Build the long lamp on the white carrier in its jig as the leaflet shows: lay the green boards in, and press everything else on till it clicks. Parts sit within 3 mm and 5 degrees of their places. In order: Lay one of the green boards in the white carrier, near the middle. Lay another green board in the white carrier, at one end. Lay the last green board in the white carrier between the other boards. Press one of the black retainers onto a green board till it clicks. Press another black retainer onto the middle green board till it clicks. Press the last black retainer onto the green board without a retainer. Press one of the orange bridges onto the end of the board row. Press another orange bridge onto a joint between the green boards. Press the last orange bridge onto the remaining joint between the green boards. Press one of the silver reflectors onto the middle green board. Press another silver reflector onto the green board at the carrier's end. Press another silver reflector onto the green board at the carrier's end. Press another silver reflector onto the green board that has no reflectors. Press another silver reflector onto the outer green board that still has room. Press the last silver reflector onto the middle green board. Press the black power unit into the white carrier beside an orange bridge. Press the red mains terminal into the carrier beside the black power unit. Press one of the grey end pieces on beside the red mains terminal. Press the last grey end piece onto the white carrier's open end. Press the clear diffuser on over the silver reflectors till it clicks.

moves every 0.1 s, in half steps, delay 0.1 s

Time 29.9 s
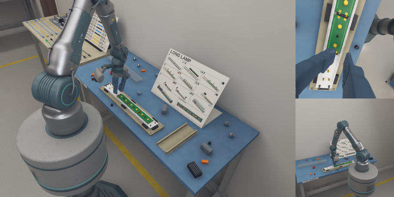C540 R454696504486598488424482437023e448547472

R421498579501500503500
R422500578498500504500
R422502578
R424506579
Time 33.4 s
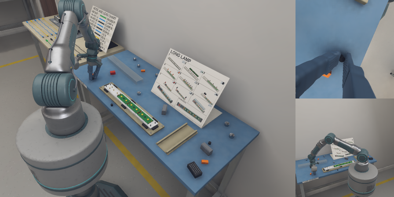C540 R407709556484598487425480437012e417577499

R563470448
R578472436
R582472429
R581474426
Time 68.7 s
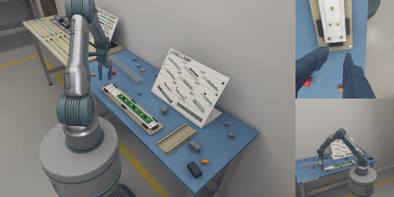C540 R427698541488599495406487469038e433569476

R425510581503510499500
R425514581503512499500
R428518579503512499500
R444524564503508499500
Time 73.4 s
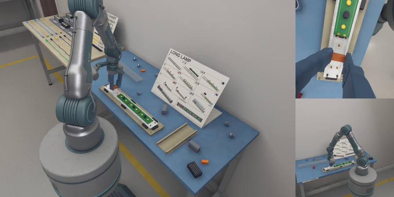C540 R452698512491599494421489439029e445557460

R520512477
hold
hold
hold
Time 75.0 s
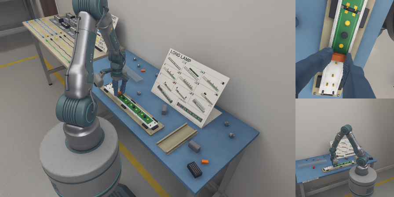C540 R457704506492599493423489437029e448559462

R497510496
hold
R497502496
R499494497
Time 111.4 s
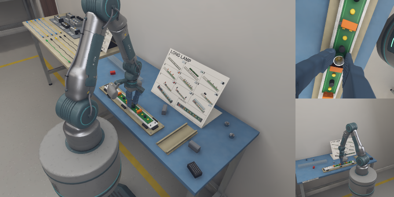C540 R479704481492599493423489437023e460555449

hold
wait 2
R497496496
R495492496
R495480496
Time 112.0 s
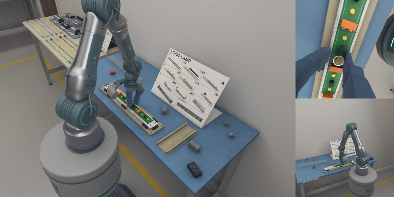C540 R478704481492599493423489437035e460555449

R501468494
R524466487
R551474478
R581484466
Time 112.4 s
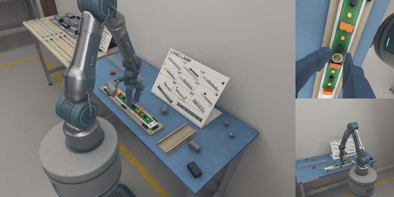C540 R480698479492599493423489437035e458552444

R600488455
R606490447
R607490445
R607490445
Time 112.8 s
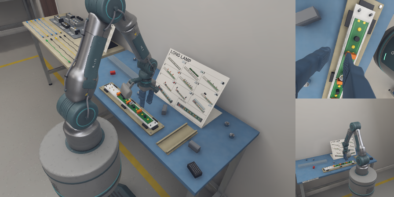C540 R500696471491599494424489437035e467553439

R608490448
R608490448
R607490445
R607490445
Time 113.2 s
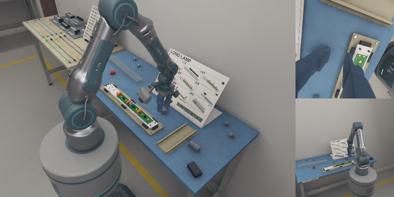C540 R524694459491599494424489437035e478556433

R606490447
R605490449
R608490448499502497500
R608490448499508497500
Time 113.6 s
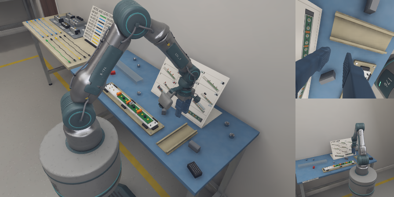C540 R547692447491599493424489437035e489561428

R607490450499512497500
R606492452499514497500
R607494454499516497500
R610498462499516497500
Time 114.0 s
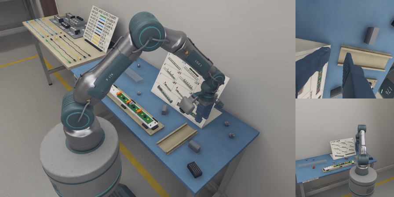C540 R571690436491599494419489443035e502570423

R612502475499514497500
R609514500
R600528529
R577544562
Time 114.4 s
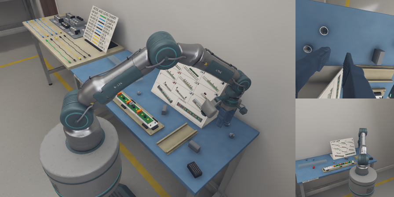C540 R596691431490599495414489451035e517587420

R551552583
R529552572
R517544548
R506524523
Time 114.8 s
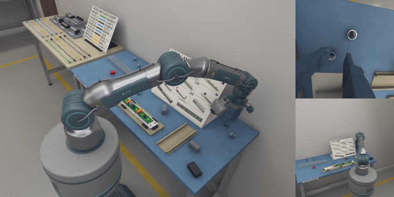C540 R609702445490599494414489451035e526608428

hold
R496498505
hold
hold
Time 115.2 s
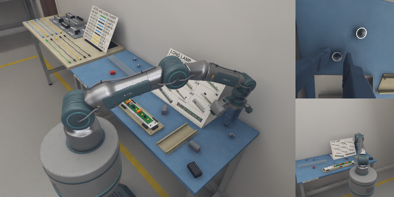C540 R610705447491599495414489451035e527612430

hold
R496496500
R495496502
R495496502
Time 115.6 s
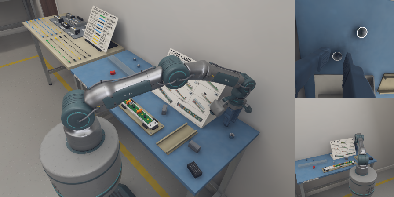C540 R610706448491599495414490451035e527612430

hold
hold
R496514498
R496528500
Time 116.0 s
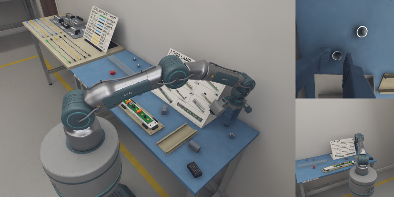C540 R610706448491599495414490451035e527612430

R499526502
R503512504
hold
hold
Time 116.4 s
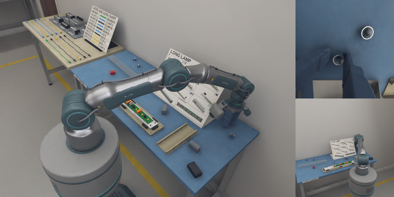C540 R610711448491599495414489451035e528616430

R496496500500502500465
hold
hold
hold
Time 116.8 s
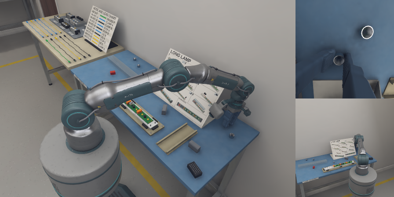C540 R610711448491599495413489451024e528616430

hold
hold
R498482499
R495466496
R485460475
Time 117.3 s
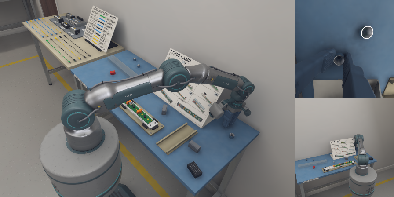C540 R610710448491599495413489451023e528616430

R473462451
R455464429
R433468423
R406474447
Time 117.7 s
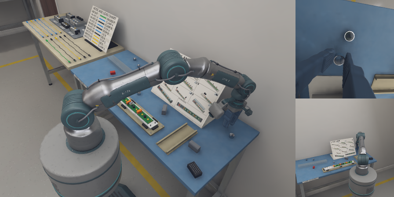C540 R605702439491599495413490451023e524602425

R386480478
R378486503
R379490516
R379492525
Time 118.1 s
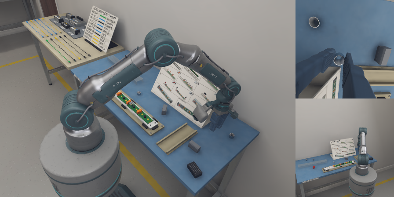C540 R583699432492600495413491451023e511579421

R380494528
R380494531
R380494532501498503500
R380494532499494502500
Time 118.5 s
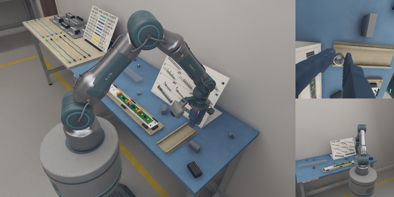C540 R557698438492600495413490451023e497566424

R381496533499490502500
R381496533501486503500
R380494535501484503500
R382494536501482503500
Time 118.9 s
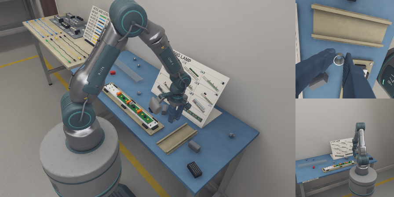C540 R532697445492600494417490445023e483557427

R383494539501484503500
R388496548501490503500
R396498554
R419508547
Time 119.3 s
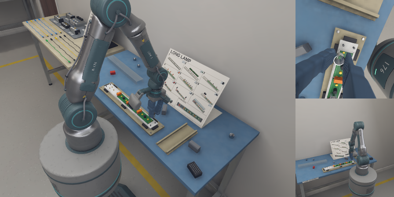C540 R507696453493599493423490437023e470551431

R448518537502500501500
R476516522
hold
hold
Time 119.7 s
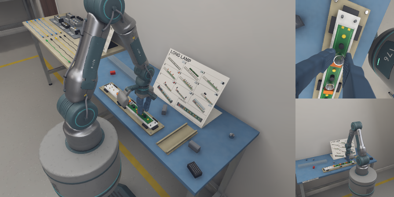C540 R494699461493599493423490437023e466551436

hold
hold
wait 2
R501498498
hold
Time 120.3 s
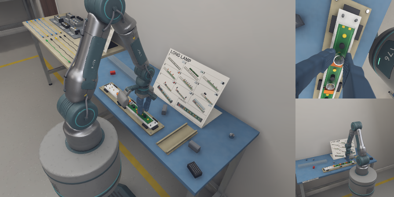C540 R494699461492599494423490437023e466551436

hold
hold
R500512496
R501522494
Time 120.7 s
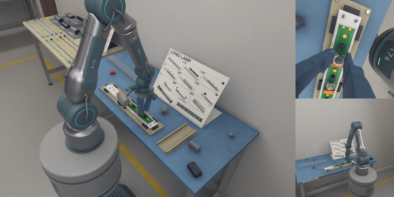C540 R495700461492599494423490437023e466551436

R498516499
R494504504
R497500505
R504498502
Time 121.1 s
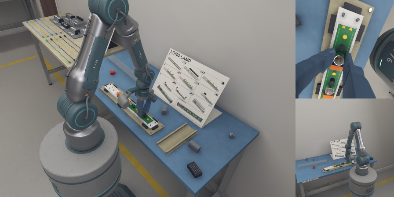C540 R494703461492599493423490437023e469553438

R500500496
R496500494
R495502496
R500504500
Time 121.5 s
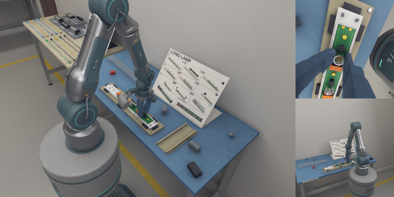C540 R494703461492600494423490437023e469553438

R500508500
R500508500
R498512499
hold
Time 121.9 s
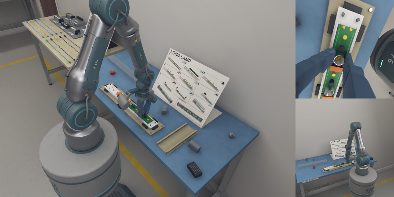C540 R495704461492600494423490437023e469553439

R500502500
R500494500
R500492500
R498492499
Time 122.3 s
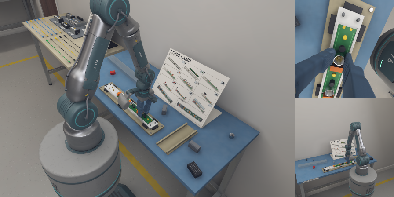C540 R495704461492599493423489437023e469554439

hold
hold
R498496499500500500500
hold
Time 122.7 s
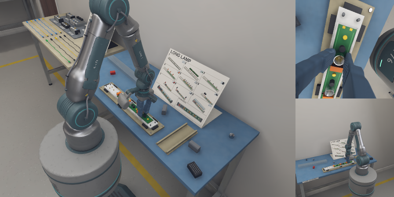C540 R495703461492599493423490437023e469553439

R498498499
R498500499500500500511
hold
hold
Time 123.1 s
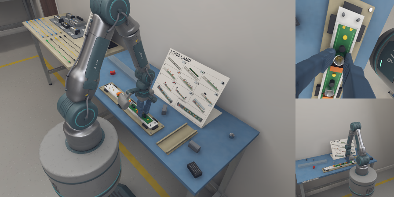C540 R495704461492599493423489437023e470554439

hold
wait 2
R496496498
R495494496
R495480496
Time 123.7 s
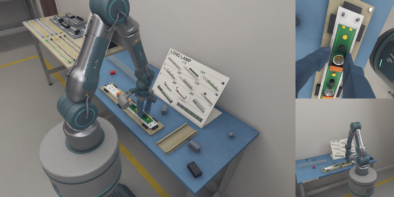C540 R494704461492599493423489437034e469553439

R500466496
R523468489
R551478483
R579488474
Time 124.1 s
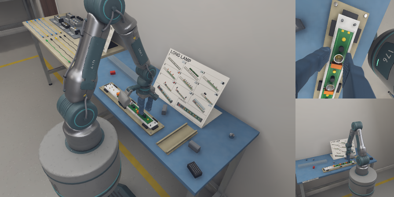C540 R498698459492599493423489437034e466551435

R596494467
R604498464
R605498462
R604498460
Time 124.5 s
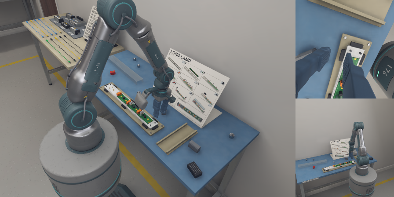C540 R519697453491599493423489437034e476554431

R601498458
R600498455
R601500453
R601500453
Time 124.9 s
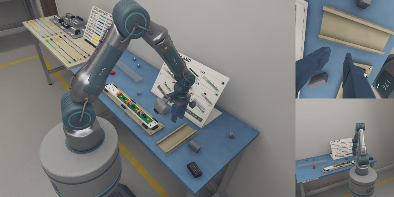C540 R542697443491599493423489437034e488559427

R600502455
R601502458
R603504461
R604504469
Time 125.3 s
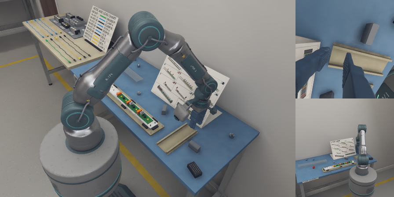C540 R564698433491599493423489437034e500568423

R605506476
R606506483
R609508486
R609512491
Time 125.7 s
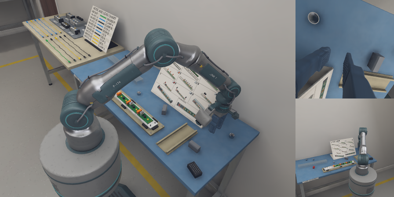C540 R588699428491599493423488437034e513581420

R604518493502500496500
R582524496
R555524498
R526514502499500497500
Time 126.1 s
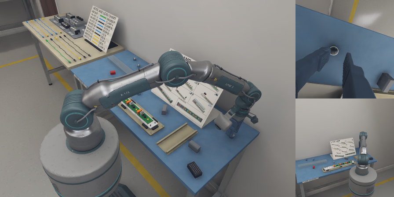C540 R608704426491599494423489437034e525602419

hold
hold
hold
hold
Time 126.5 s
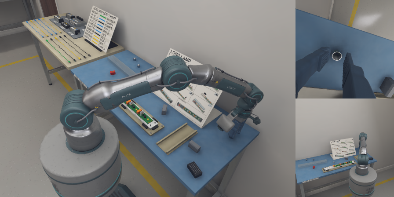C540 R611705426492599493423489437034e527607419

hold
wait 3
R497514501
R496528503
R498526504
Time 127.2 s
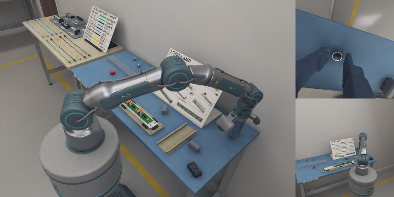C540 R611707426492599493423490437034e527608419

R500510504
R499502502
hold
hold
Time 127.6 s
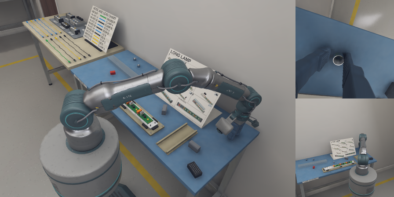C540 R611711427492599493423489437034e528611420

R497496501500500500465
hold
hold
hold
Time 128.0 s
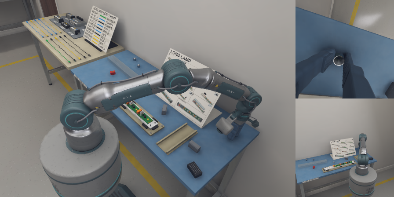C540 R611711427492599493423489437024e529611420

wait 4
R496496498
hold
hold
R496496500
hold
R497494501
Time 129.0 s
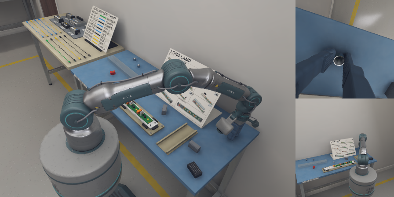C540 R611711427492599493423489437023e528611420

R497480501
R493468501
R470466501
R442472505
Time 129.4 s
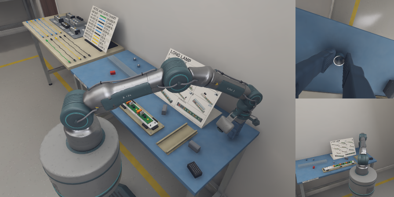C540 R611707427492599493423489437023e528608420

R414476507
R395480511
R387482512
R387482514
